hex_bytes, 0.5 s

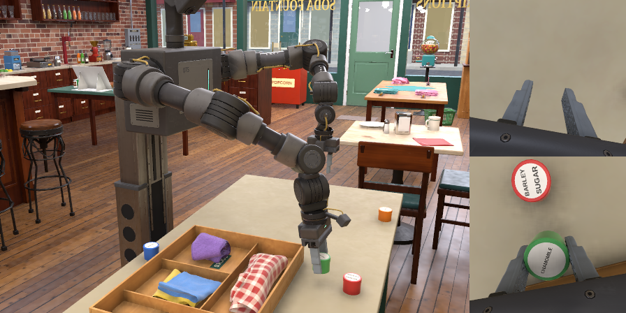R 226 601 1110, 15 99 -8, -47 0 -88, 46. L 324 505 1663, -1 100 0, 88 1 -47, 40. Base. Camera 657, 0 26 96, 100 0 0

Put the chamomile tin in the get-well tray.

7ADB9B5368227FD7A99F3800800800800800800A38800800800
